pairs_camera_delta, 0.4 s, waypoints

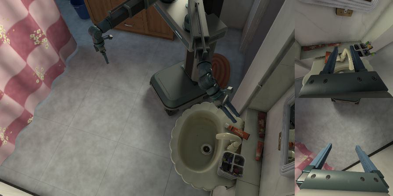R -295 -282 1518, 9 48 87, 43 77 -47, 80. L 447 100 1101, 65 76 11, -55 56 -62, 39. Camera 2167, -8 -49 -87

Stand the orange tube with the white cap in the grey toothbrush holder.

R: position x=+0 y=+0 z=+0 rotation rx=-0.1 ry=+0.0 rz=+0.0 | L: position x=+16 y=-76 z=+8 rotation rx=+9.8 ry=+15.1 rz=-9.5
